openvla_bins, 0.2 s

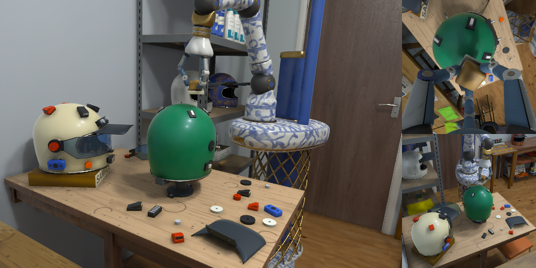R -20 -169 941, -14 95 29, 99 13 4, 43, tips 0 -25 145, 28 15 145, -27 16 145. Base. Camera 429, 5 -98 -21

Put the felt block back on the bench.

137 130 129 128 138 130 50 128 128 128 128 128 128 128 128 128 128 128 128
